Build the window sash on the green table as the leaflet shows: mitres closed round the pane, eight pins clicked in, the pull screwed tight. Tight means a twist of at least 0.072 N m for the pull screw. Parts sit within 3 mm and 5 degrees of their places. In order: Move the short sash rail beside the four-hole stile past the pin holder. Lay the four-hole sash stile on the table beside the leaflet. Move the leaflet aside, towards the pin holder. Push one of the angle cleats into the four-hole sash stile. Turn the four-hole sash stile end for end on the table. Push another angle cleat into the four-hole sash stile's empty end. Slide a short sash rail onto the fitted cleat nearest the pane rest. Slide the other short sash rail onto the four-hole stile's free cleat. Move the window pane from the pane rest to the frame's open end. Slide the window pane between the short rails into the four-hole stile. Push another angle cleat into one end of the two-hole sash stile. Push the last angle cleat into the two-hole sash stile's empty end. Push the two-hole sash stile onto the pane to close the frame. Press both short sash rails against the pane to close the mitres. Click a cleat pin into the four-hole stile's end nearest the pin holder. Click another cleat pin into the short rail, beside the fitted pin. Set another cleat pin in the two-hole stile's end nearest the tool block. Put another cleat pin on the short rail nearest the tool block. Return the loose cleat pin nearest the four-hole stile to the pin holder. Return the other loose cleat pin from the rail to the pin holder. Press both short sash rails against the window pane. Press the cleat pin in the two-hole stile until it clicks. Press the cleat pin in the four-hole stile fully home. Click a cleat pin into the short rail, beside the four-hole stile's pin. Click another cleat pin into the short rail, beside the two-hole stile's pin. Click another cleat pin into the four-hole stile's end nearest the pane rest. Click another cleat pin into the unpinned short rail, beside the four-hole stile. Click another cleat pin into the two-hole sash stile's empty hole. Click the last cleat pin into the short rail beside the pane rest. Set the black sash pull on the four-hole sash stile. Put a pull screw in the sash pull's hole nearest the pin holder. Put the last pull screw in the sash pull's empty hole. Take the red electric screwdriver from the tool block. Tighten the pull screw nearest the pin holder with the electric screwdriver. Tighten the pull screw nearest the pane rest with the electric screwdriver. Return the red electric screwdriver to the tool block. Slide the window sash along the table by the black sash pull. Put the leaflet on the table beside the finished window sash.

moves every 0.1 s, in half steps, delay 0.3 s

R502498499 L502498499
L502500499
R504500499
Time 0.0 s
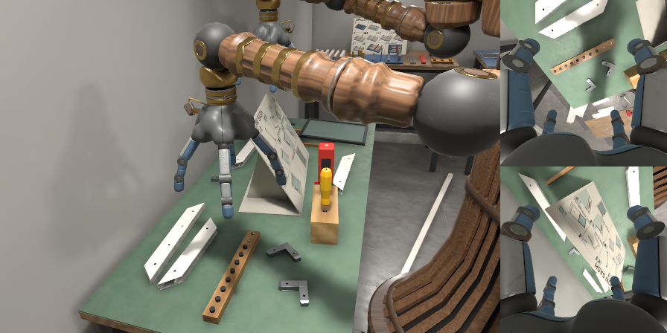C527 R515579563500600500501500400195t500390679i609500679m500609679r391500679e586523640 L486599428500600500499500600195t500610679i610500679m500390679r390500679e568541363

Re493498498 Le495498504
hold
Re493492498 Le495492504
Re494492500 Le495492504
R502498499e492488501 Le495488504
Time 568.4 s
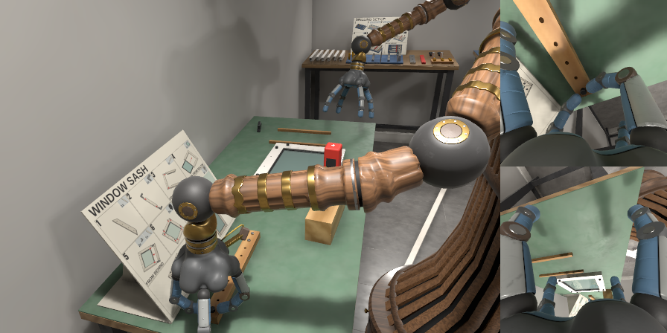C527 R603642647481594472521476405195t500391679i610500679m500610679r390500679e712533671 L474658393500600500600500502020t500520661i637500664m500480661r360500663e575564380

L502506502i495500504m500503499r505500504
Lt500499500i493500505r507500505
L502498502i492500505r508500505
L502490502t500499500i492500505m500501500r508500505
L502480502t500499500i492500505m500501500r508500505
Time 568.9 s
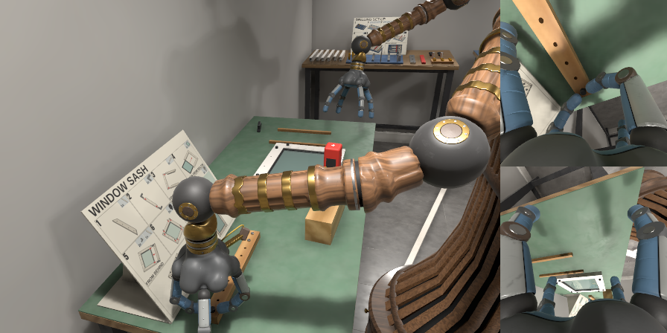C527 R603642647481594471521476405195t500391679i610500679m500610679r390500679e712533671 L474658393500600500600500502018t500519661i636500666m500482660r364500665e575564380

L502468502t500499500i494500504m500501500r507500504
L505454512t500500502i520500485m500499503r480500486e497480488
L508448528500498500500t500498502m500502503e499480488
L514458557500496500500t500497502e500494496
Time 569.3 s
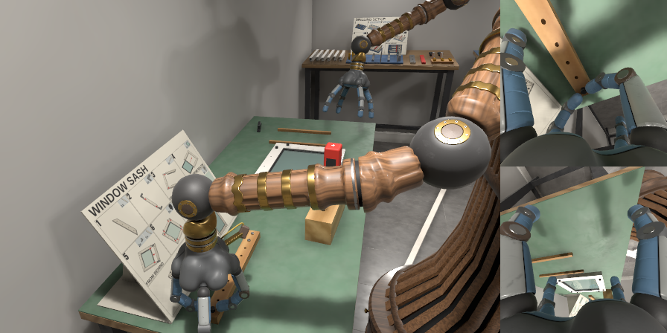C527 R603642647481594472521476405195t500391679i610500679m500610679r390500679e712533671 L474656393500600500600500502015t500518661i626500672m500483660r374500672e575564380

L520476587502496498500t500496500m500505500e497508508
L522486597502496498500t500495500m500505500e493512514
L514490561t500495500m500505500
L507496518t500495500m500505500
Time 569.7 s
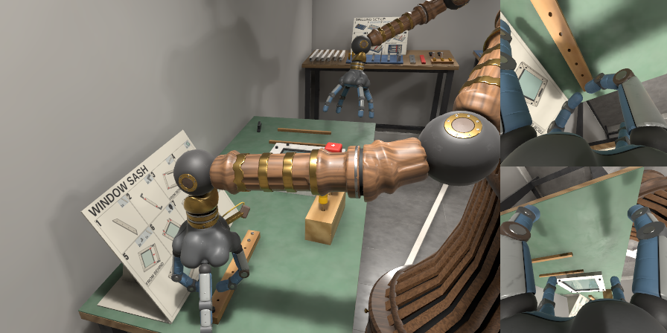C527 R603642647481594472521476405195t500391679i610500679m500610679r390500679e712533671 L475646400499600500600501503012t500516663i643500659m500484663r355500659e577561377

Lt500495500m500506500
Lt500500499m500502499
Lt500497498i499500502m500505496r502500501
Lt500497498i496500503m500504497r505500504
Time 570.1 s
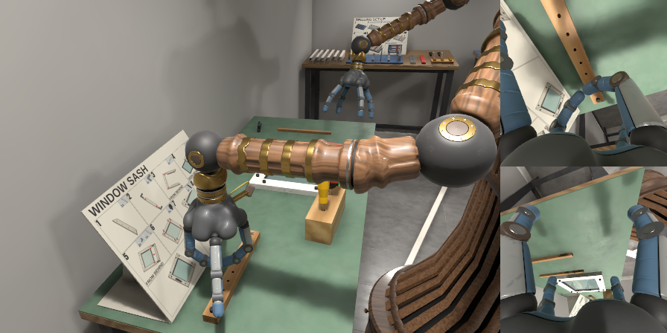C527 R603642647481594471521476405195t500391679i610500679m500610679r390500679e712533671 L478644413500600500600500505001t500510663i645500657m500490663r354500658e576563378

L502500494t500497499r505500504
L496506476t500502500i498500501m500498499r501500501
L493510456t500509500i503500498m500491499r497500498
L490514444t500512500i502500499m500487500r495500496
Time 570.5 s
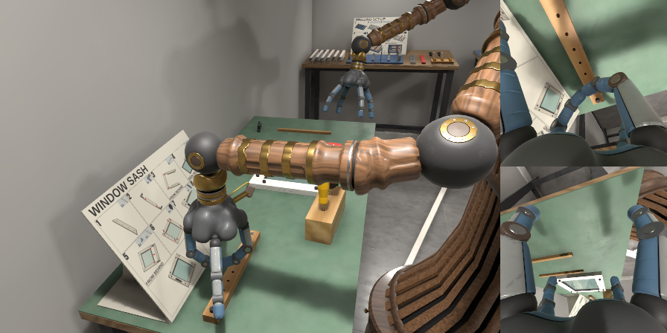C527 R603642647481594472521476405195t500391679i610500679m500610679r390500679e712533671 L478644413500600500600500505000t500508662i645500659m500492663r357500660e576563378

L488516441i503500498
L488516441r499500499e492492501
L491518446e492492502
L494526462e493502508
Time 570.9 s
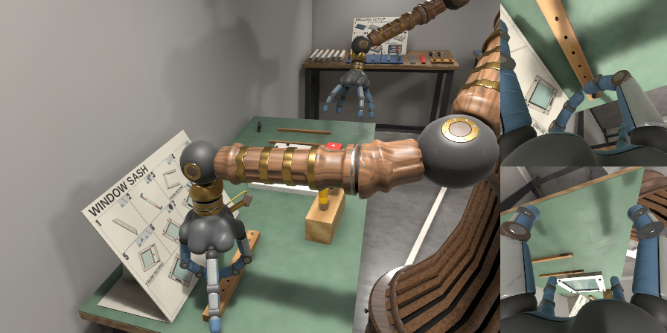C527 R603642647481594472521476405195t500391679i610500679m500610679r390500679e712533671 L476647405500600501600500505011t500516663i644500659m500485662r355500658e577563378

L499532480e495508512
L502528494r498500498
L502522498
L502518500
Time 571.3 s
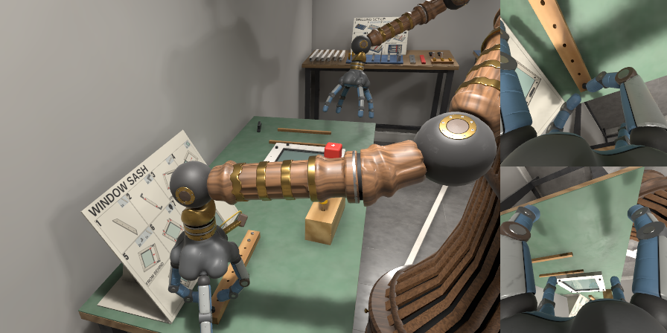C527 R603642647481594472521476405195t500391679i610500679m500610679r390500679e712533671 L474652394501600501600499505022t500521663i646500657m500479663r356500659e575562378

L502512500
L502506502
L504506502
hold
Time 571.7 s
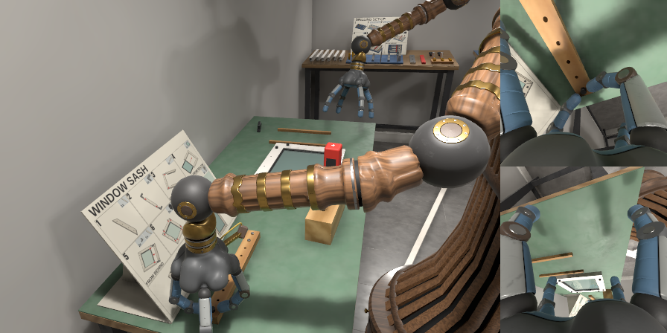C527 R603642647481594472521476405195t500391679i610500679m500610679r390500679e712533671 L474657393500600500600500505022t500521663i646500657m500479663r356500659e575564380

Lt500501501
hold
Lt500501502
Lt500497501m500503501r498500498
Lt500496501m500504501
L502504500t500496501
Lt500496501m500504501
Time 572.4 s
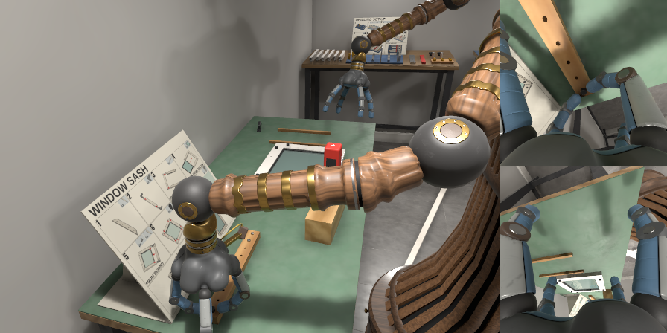C527 R603642647481594471521476405195t500391679i610500679m500610679r390500679e712533671 L474657393500600500600500505021t500520662i646500657m500479662r356500660e575564380

Lt500496501m500504501
Lt500496501m500504501
Lt500501500m500500501
Lt500499498i497500502m500503497r499500499
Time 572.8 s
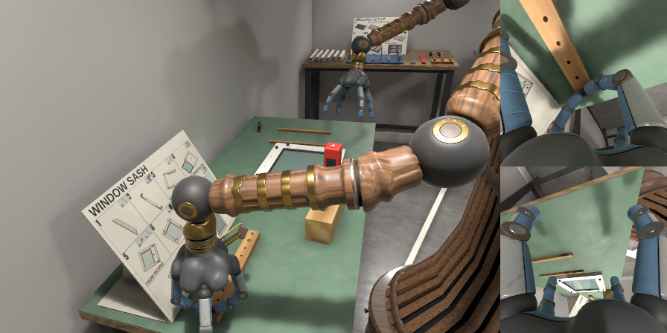C527 R603642647481594471521476405195t500391679i610500679m500610679r390500679e712533671 L474657393500600500600500505010t500514662i646500657m500485662r357500660e575564380

Lt500498497i493500506m500504496r503500502
Li492500506r506500505
Lt500497499i492500506m500503498r506500505
Li492500506r504500503
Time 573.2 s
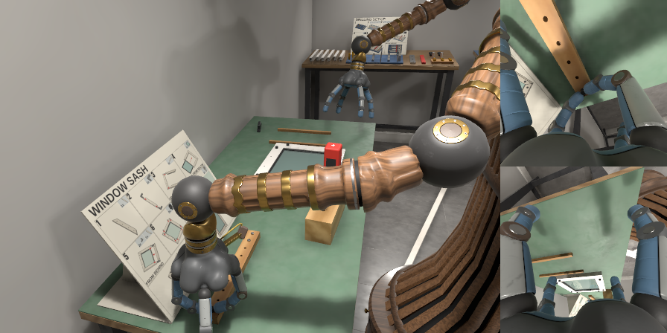C527 R603642647481594471521476405195t500391679i610500679m500610679r390500679e712533671 L474657393500600500600500505008t500514662i644500659m500486662r358500661e575564380

Li492500505
L502496500i492500505r502500501
L502490500t500498499i492500505r502500501
L502486500i494500504m500504498r503500502
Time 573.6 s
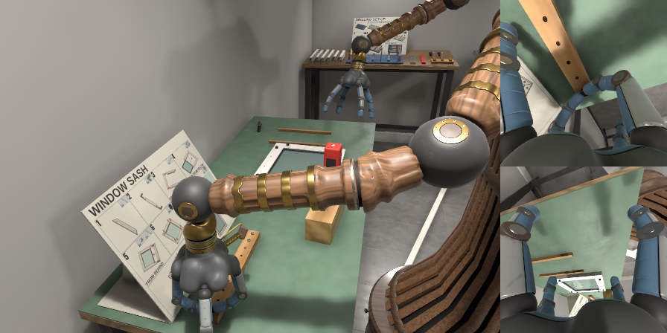C527 R603642647481594472521476405195t500391679i610500679m500610679r390500679e712533671 L474657393500600500600500505007t500513661i634500666m500486661r366500668e575564380

L504482500i494500504r505500503
L504480500i495500503
L502480500
Lr503500502
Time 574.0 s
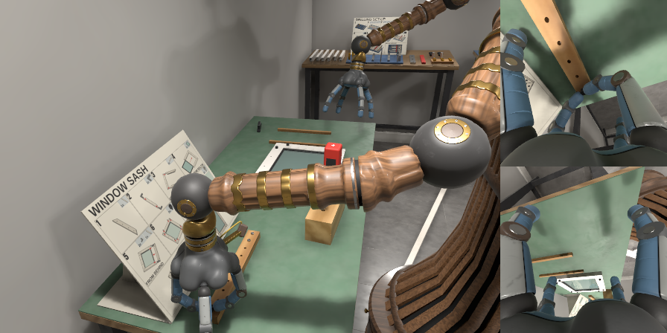C527 R603642647481594472521476405195t500391679i610500679m500610679r390500679e712533671 L474656393500600500600500505008t500513662i626500672m500486662r369500669e575564380

hold
hold
hold
L502476504
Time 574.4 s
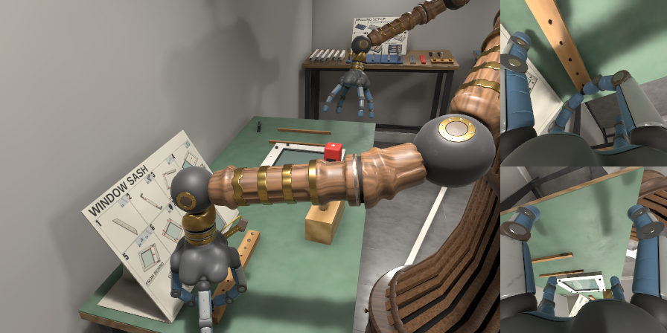C527 R603642647481594472521476405195t500391679i610500679m500610679r390500679e712533671 L474653393500600500600500505008t500513662i622500674m500486662r374500672e576563379

L505454514e499482488
L513458547500498500500e499488492
L521476581500496500500e498504504
L522484599e495512512
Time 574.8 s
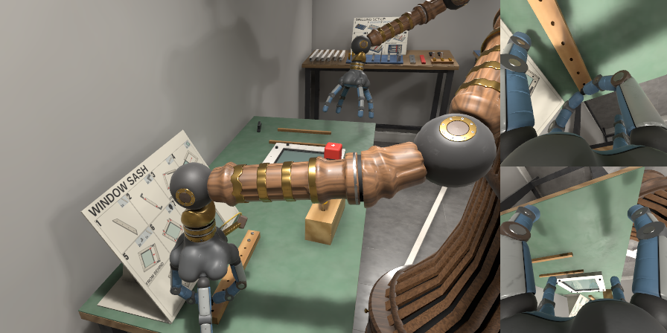C527 R603642647481594472521476405195t500391679i610500679m500610679r390500679e712533671 L474649394500600500600500505007t500513662i622500674m500486662r375500673e576562378

L522484601500498500500e491514517
L522486599500496498500e487512521
L522484597502496498500e484512525
L524484597e484512525
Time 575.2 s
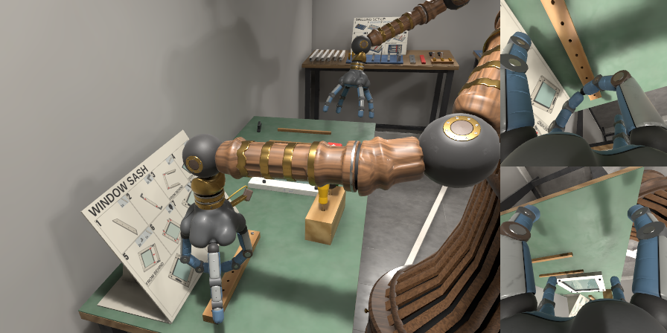C527 R603642647481594472521476405195t500391679i610500679m500610679r390500679e712533671 L478644412499600500600501507007t500513662i622500674m500486662r375500673e577562377

L524484599502498500500e480510527
L524486599500496500500e478510531
L526486597500496500500e476510536
L530488596502496500500e478512535
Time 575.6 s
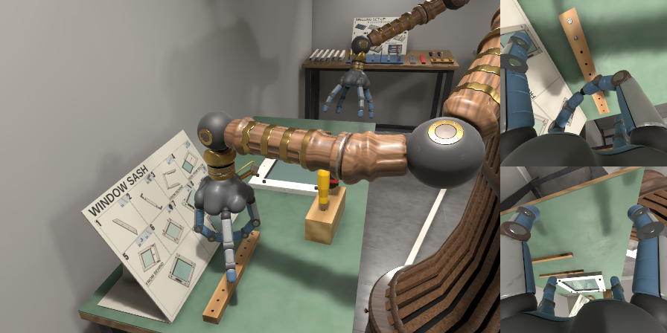C527 R603642647481594471521476405195t500391679i610500679m500610679r390500679e712533671 L483640434500600500600500510007t500513662i622500674m500486662r375500673e574565382

L534490596e478514537
L538494594502498498500e478516539
L540494592500496498500e479516541
L542496592500496500500e481516543
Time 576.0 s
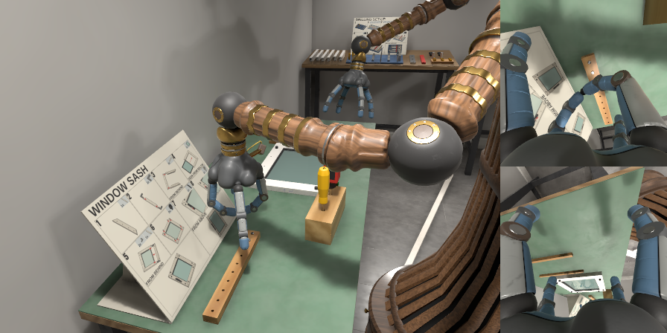C527 R603642647481594471521476405195t500391679i610500679m500610679r390500679e712533671 L489638456499600500599501513007t500513662i622500674m500486662r375500673e570567388

L546498591e485516543
L548500589502498500500e485518545
L548498587502496500500e483518547
L550498587e481516551
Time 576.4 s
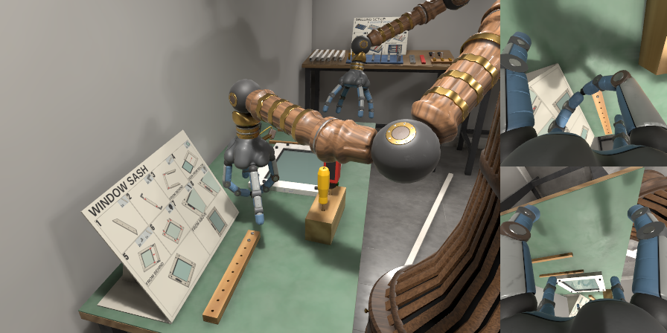C527 R603642647481594471521476405195t500391679i610500679m500610679r390500679e712533671 L497637477500600499599500516007t500513662i622500674m500486662r375500673e566571397

L550500589502498498500e481514555
L548500589500496500500e482514559
L548500589500496500500e482514563
L550500589502498500500e484514563
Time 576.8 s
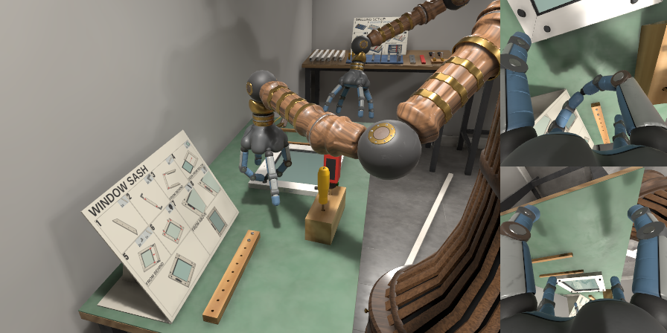C527 R603642647481594471521476405195t500391679i610500679m500610679r390500679e712533671 L508637497500600500598500518007t500513662i622500674m500486662r375500673e563575407

L550500587502498500500e486512565
L551500585502496500500e488510567
L555502583502496500500e490510569
L559504582e494512568
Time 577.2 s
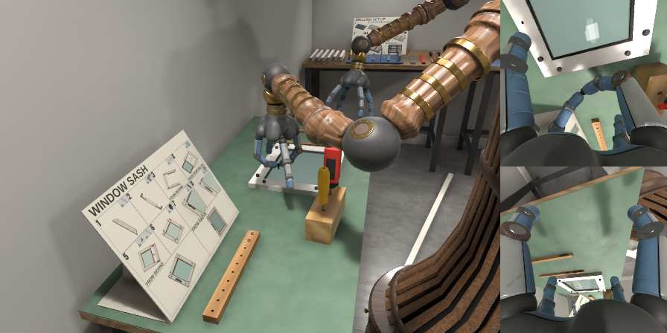C527 R603643647481594471521476405195t500391679i610500679m500610679r390500679e712533671 L519637518500600500598500521007t500513662i622500674m500486662r375500673e559578420

L561506580500498500500e496512570
L563508578500496500500e500512570
L565510576502496502500e504514568
L567510574502496502500e506512566
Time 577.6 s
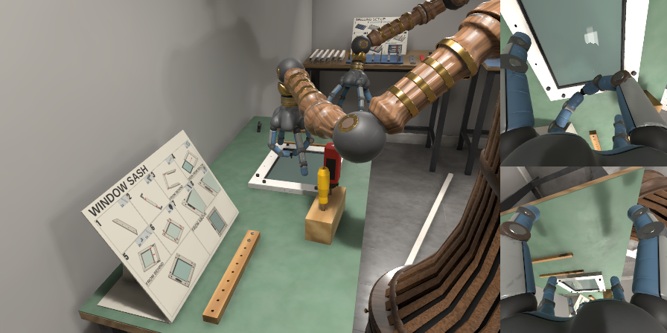C527 R603642647481594471521476405195t500391679i610500679m500610679r390500679e712533671 L531638537500600500597500523007t500513662i622500674m500486662r375500673e557580435

L569510572e508510568
L571512572502498500500e510510569
L571512572502496500500e513510571
L571512572502496500500e515506573
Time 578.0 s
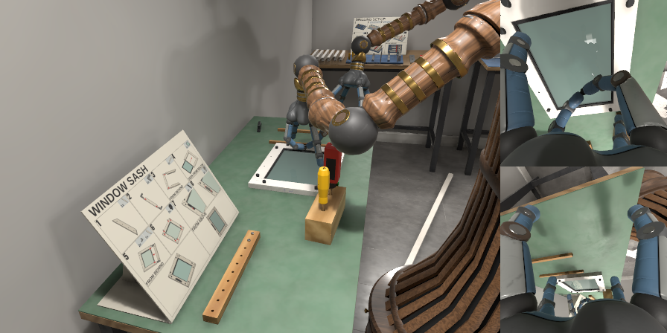C527 R603642647481594471521476405195t500391679i610500679m500610679r390500679e712533671 L545640554500600499596500526007t500513662i622500674m500486662r375500673e557583450

L571512572e517504573
L569512570502498500500e519502573
L562514566502496500500e520502569
L545522545e517504547
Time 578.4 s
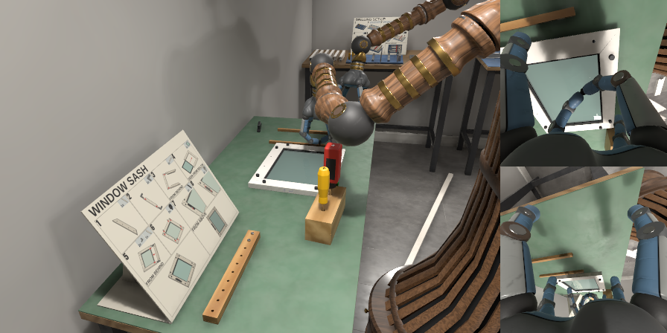C527 R603642647481594471521476405195t500391679i610500679m500610679r390500679e712533671 L561643571500600499596500529007t500513662i622500674m500486662r375500673e560585466

L525530520
L508520505
hold
hold
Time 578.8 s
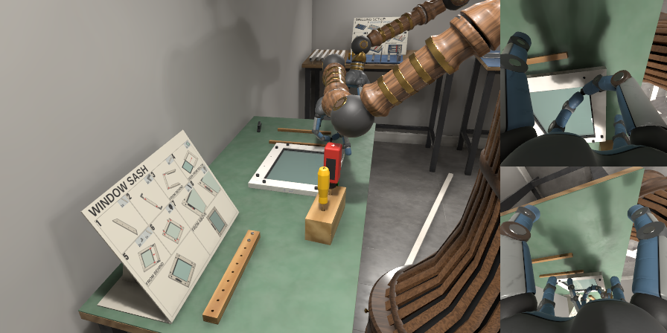C527 R603643647481594471521476405195t500391679i610500679m500610679r390500679e712533671 L572648584500600499595500531007t500513662i622500674m500486662r375500673e564585480

hold
hold
hold
hold
